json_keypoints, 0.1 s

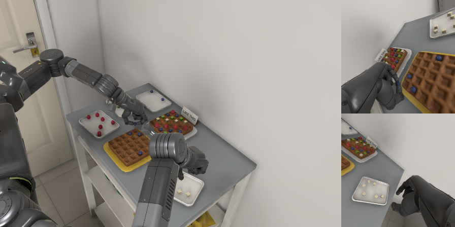R 492 -281 173, 0 0 -100, 98 18 0, 12, tips 15 27 125, 15 66 126, 6 44 74, -10 40 66, -22 39 60. L 509 106 56, 0 2 -100, -92 39 0, 3, tips 18 -33 106, 18 -58 108, 7 -43 70, -10 -41 62, -22 -40 56. Base. Camera 145 -672 827, 44 63 -63, 85 -53 6
{"right": {"points": [492.5, -282.0, 292.9, 476.1, -284.4, 172.9, 508.0, -278.6, 172.8], "thumb": [15.0, 27.3, 124.6], "index": [15.1, 65.8, 125.6], "middle": [6.2, 43.7, 74.2], "ring": [-9.7, 40.1, 65.9], "little": [-21.6, 39.2, 59.6]}, "left": {"points": [508.6, 104.0, 175.7, 498.4, 110.4, 55.7, 519.5, 101.4, 55.7], "thumb": [17.5, -32.7, 106.1], "index": [18.3, -58.0, 107.9], "middle": [6.8, -43.3, 69.8], "ring": [-10.1, -41.0, 61.9], "little": [-21.6, -40.3, 55.7]}, "base": [0.0, 0.0, 0.000]}

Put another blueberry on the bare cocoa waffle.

{"right": {"points": [492.4, -281.9, 293.2, 476.2, -284.4, 173.3, 508.0, -278.6, 173.2], "thumb": [15.2, 27.7, 124.4], "index": [15.3, 65.9, 125.6], "middle": [6.2, 43.6, 74.2], "ring": [-9.7, 40.1, 66.1], "little": [-21.3, 39.3, 59.8]}, "left": {"points": [473.3, 58.1, 175.2, 465.3, 62.2, 55.1, 485.2, 55.5, 55.4], "thumb": [17.2, -33.6, 105.4], "index": [18.3, -55.8, 106.8], "middle": [6.7, -43.2, 70.4], "ring": [-10.2, -41.2, 61.7], "little": [-21.3, -40.2, 55.5]}, "base": [-0.1, -0.1, 0.000]}
